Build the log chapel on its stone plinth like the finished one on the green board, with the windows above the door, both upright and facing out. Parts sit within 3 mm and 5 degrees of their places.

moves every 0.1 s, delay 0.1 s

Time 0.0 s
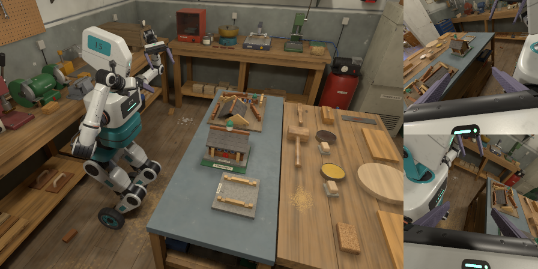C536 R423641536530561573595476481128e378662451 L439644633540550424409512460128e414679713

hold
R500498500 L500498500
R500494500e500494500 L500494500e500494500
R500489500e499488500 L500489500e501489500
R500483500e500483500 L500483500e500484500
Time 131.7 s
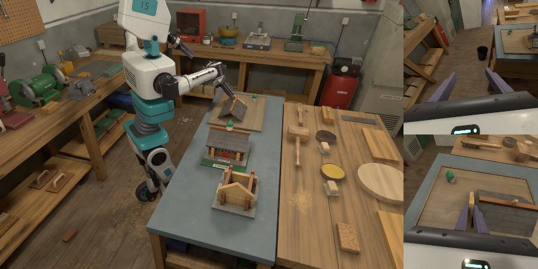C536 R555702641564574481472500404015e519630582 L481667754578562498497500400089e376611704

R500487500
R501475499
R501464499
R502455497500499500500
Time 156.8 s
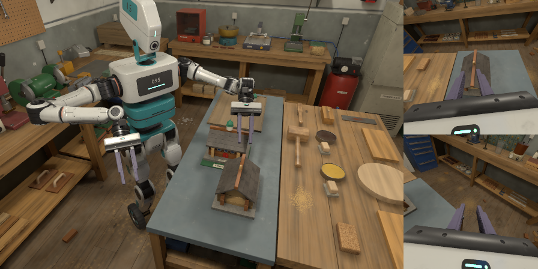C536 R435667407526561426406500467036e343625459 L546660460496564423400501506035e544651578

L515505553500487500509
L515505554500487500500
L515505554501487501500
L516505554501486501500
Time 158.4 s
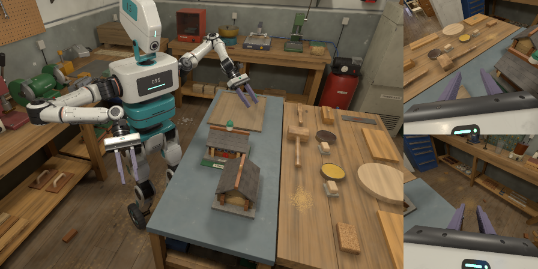C536 R435667407526561426406500467036e343625459 L571667556554564446429500430059e516611664

L514504556500486500500
L514505555501486500500
L514505555501486500500
L514504556501486500500
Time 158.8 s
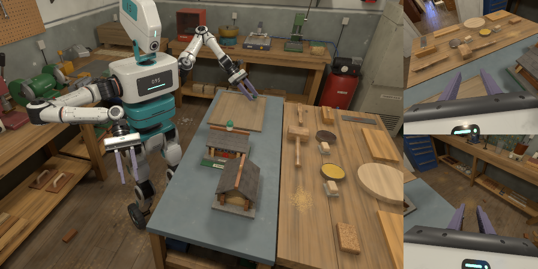C536 R435667407526561425406500467036e343625459 L577669580565564458445500416059e498604671

L514504556500486500500
L513504556500486500500e476493502
L513504556501486500500e479493501
L513504555501486501500
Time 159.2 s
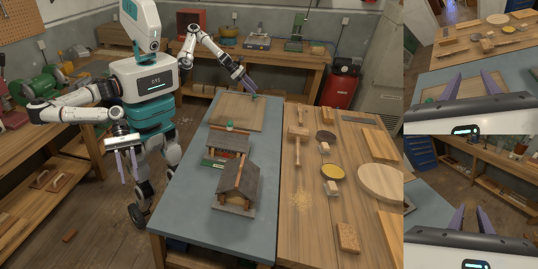C536 R435667407526561425406500467036e343625459 L583671605572564472464500407059e485602673

L513505555500486500500
L512506556500486500500
L512508555500487500500
L512514553501487500500
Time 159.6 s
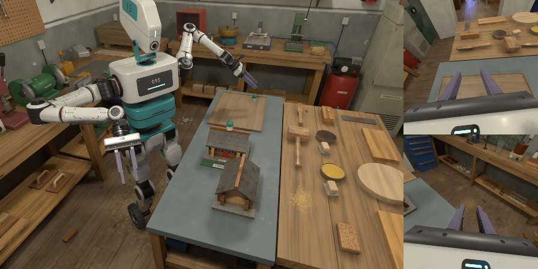C536 R435667407526561426406500467036e343625459 L589673630576564488484500401059e478602674

L511522550501487500500
L509531540500490500500
L506536530500492500500e508530508
L504534519501495500500
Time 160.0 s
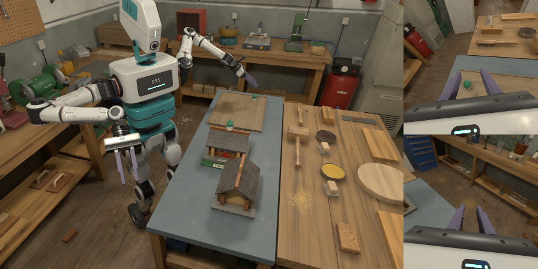C536 R435667407526561426406500467036e343625459 L593683651577564501502500400059e478610677

L502529509
L500521503500499500500
L500513501
L500506500
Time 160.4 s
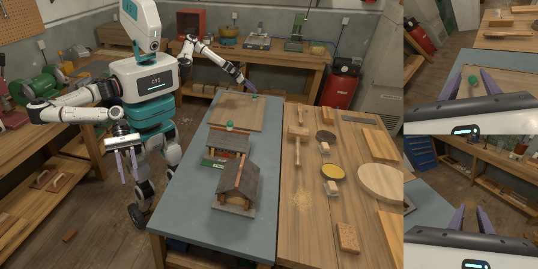C536 R435667407526561426406500467036e343625459 L594696656577564505506500400059e480621680

hold
hold
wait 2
L502503500
L503508500
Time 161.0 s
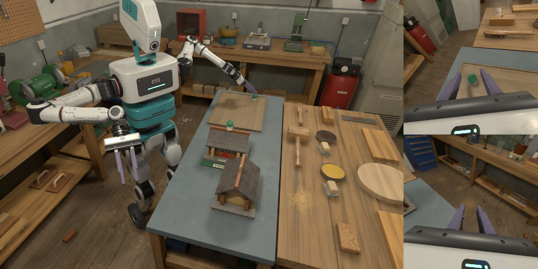C536 R435667407526561425405500467036e343625459 L595697656577564505507500400059e480622680

L505516500
L506521500
L504521500
L502519500
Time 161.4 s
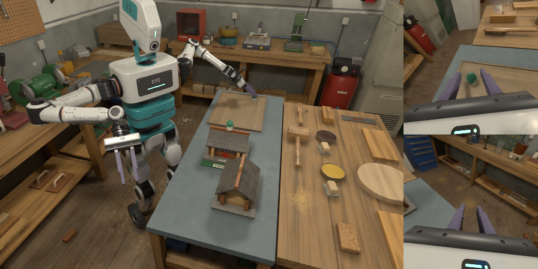C536 R435667407526561426406500467036e343625459 L597704656577564505507500400059e483628680

L500514500
L500509500
hold
hold
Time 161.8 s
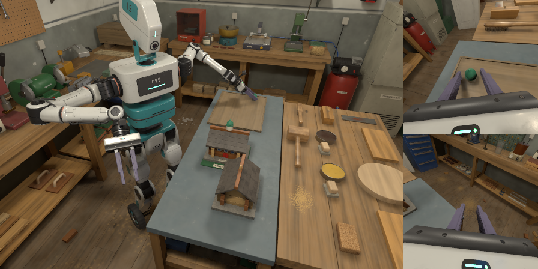C536 R435667407526561426406500467036e343625459 L597710656577564505507500400059e484633680

L499500500500500500462
hold
L500500500
hold
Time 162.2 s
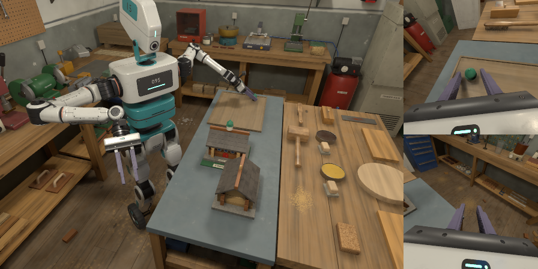C536 R435667407526561425405500467036e343625459 L597710656577564505507500400059e484634680

hold
hold
hold
hold
L500494500
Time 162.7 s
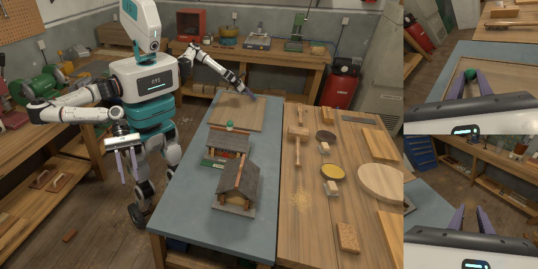C536 R435667407526561425405500467036e343625459 L597710656577564505507500400034e484634680

L500486500
L499475500e499476499
L499465497
L498457490500502500500
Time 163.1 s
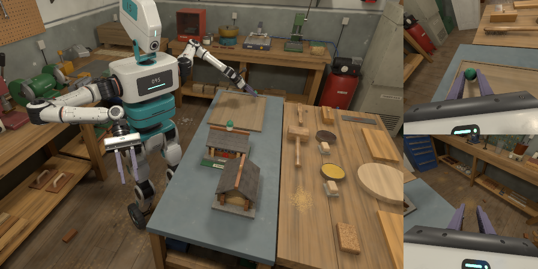C536 R435667407526561425405500467036e343625459 L597702656577564505507500400034e483628680

L496453483500504500500
L494455473500506500500
L492462462500509500500e495469491
L490472455500511499500e498476491
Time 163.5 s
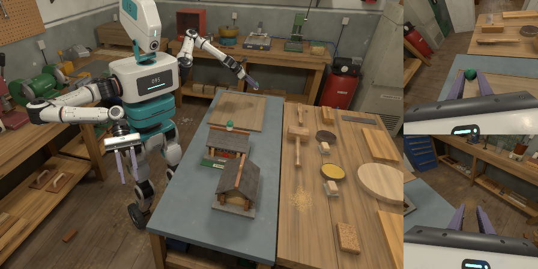C536 R435667407526561425405500467036e343625459 L595682647577564500500500400034e481612678

L489480450500511499500e501486494
L488487446500512500500
L487493445500513500500
L487495445499513500500
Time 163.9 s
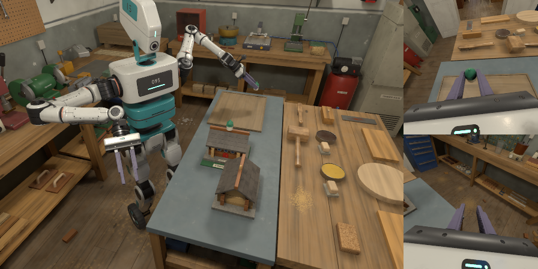C536 R435667407526561425405500467036e343625459 L589675624576564487482501402034e481605675

L487495445499512500500
L487495445500512500500
L487495445500513500500
L487495445500513500500
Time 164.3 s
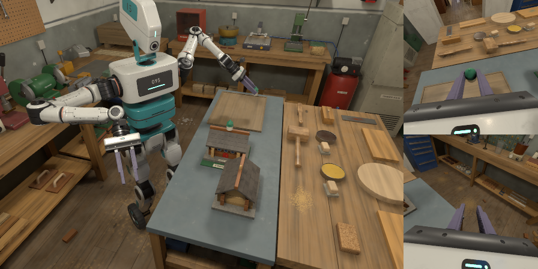C536 R435667407526561425405500467036e343625459 L584672600572564473464501407034e489607674

L487495445500512500500e532505492
L486495445499512500500
L486495445499513500500
L486495445500513500500
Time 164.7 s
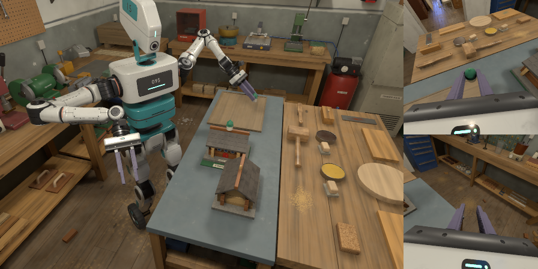C536 R435667407526561425405500467036e343625459 L578670575566564460447501415034e503609670

L486495446500512500500
L486495446499512500500
L486495446499513500500
L486495446500513500500
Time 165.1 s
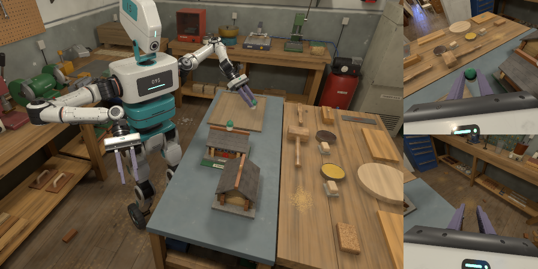C536 R435667407526561425405500467036e343625459 L571668548555564447430501428034e526622659

L486495445500512500500
L485495445499512500500
L485494446499512499500
L485494446499512499500e522532448
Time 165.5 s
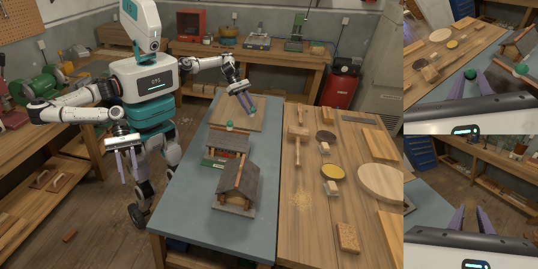C536 R435667407526561425405500467036e343625459 L565666527546565439420500441034e539636644

L485494445500513500500e518524447
L485495446500513500500
L484495446499512500500
L485494447499512500500
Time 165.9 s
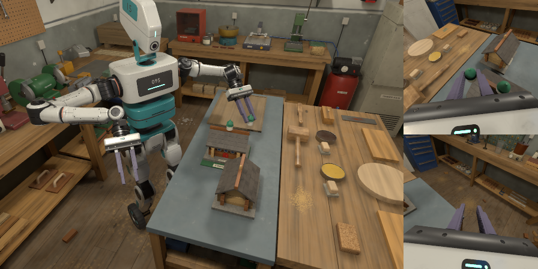C536 R435668407526561425405500467036e343625459 L559663503533565431410501457034e547648621

L485495447499512500500
L485495447499512500500
L485495447499512499500
L485494447499512499500
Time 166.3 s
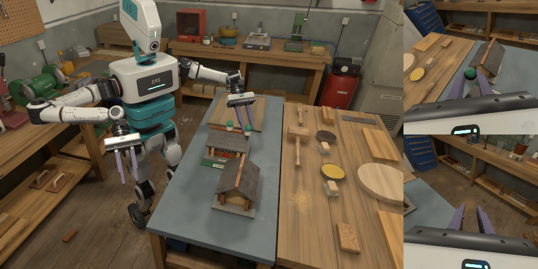C536 R435667407526561425405500467036e343625459 L552661479520565426403501475034e548652598

L485495448499512500500
L485495448499512500500
L485497448499512500500
L486500449499511500500
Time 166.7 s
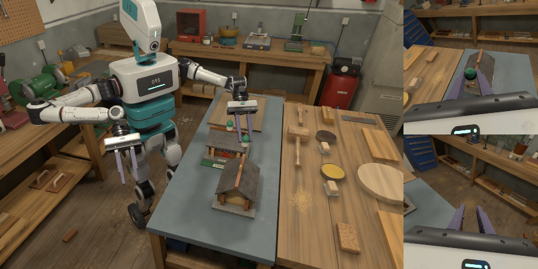C536 R435667407526561425405500467036e343625459 L544659453504565424400501496034e542649572

L488505454499510500500
L491510464499508500500
L494513474499506500500
L498513486
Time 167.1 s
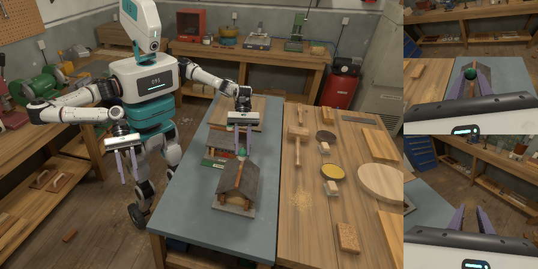C536 R435667407526561425405500467036e343625459 L540662438494564424400501508034e536646560

L500510494500501500500
hold
hold
hold
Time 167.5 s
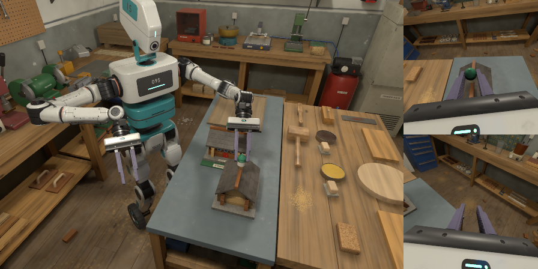C536 R435667407526561425405500467036e343625459 L539665435492564424401501510034e533647556

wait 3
L500504501
L500508502499500501500
L501510501
L500510500
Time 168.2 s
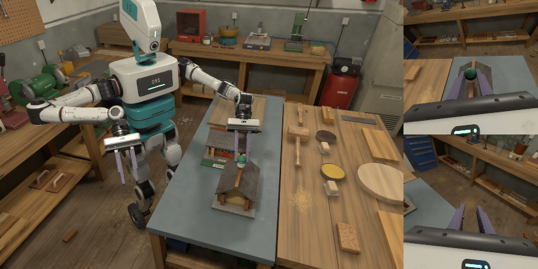C536 R435667407526561425405500467036e343625459 L540668435492564423401500510034e534648557

L500510500
L500509500
L500507500
L500505500
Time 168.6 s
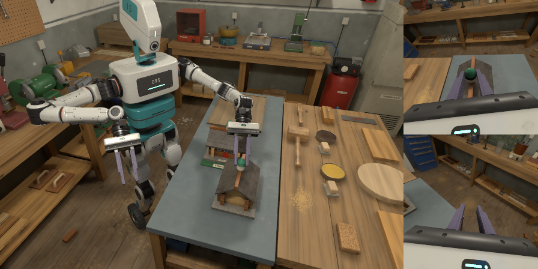C536 R435667407526561425405500467036e343625459 L540672435492564423401500510034e534650558

L500503500
hold
hold
L500501500500500500522
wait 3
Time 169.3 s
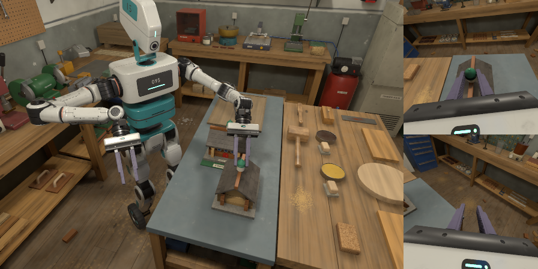C536 R435667407526561425405500467036e343625459 L540673435492563423401500510034e534651558

hold
hold
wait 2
L500497502
L501492505
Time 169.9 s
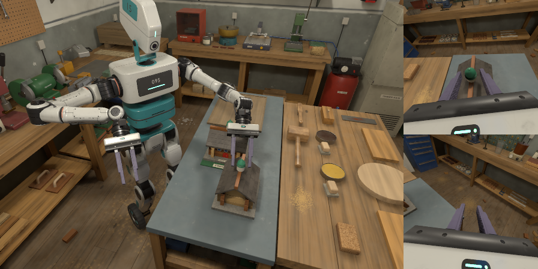C536 R435667407526561425405500467036e343625459 L540673435492564423401500510056e533651558

L502485510
L502479516500500500540
L502475525500500500540
L503474531500500500540
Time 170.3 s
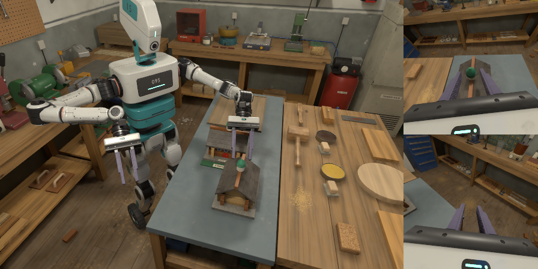C536 R435668407526561426406500467036e343625459 L540664443492563423401500510070e538649564

L504477533500500500530
L503481531
L502486525
L502490520
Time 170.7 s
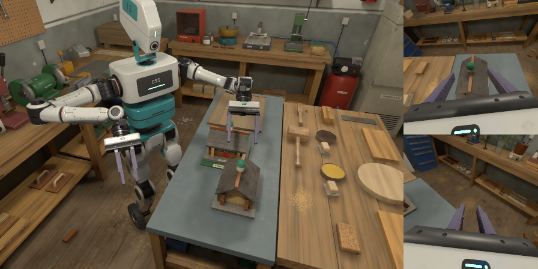C536 R435667407526561425406500467036e343625459 L542656455493563423400500510100e543648573

L502494514
L501496508
L500498503
hold
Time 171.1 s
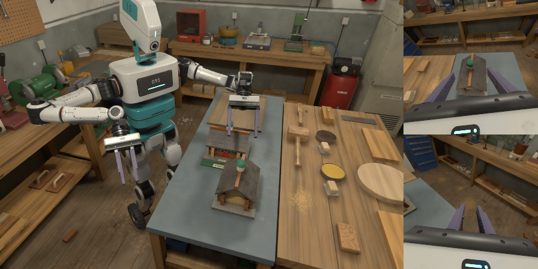C536 R435667407526561425405500467036e343625459 L542653460492563423401500510100e545647578

hold
hold
hold
hold
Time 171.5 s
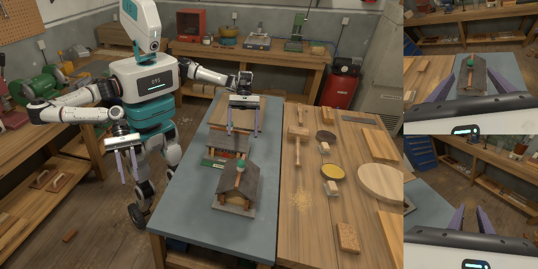C536 R435667407526561425405500467036e343625459 L542653460492563423401500510100e545647578

hold
hold
hold
hold
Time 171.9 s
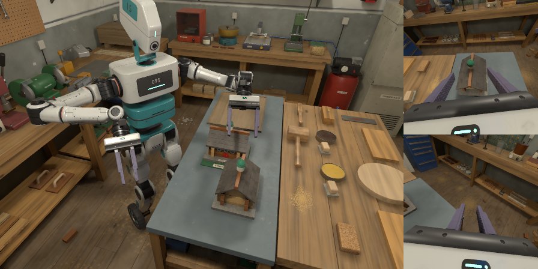C536 R435667407526561425405500467036e343625459 L542653460492563423401500510100e545647578

done
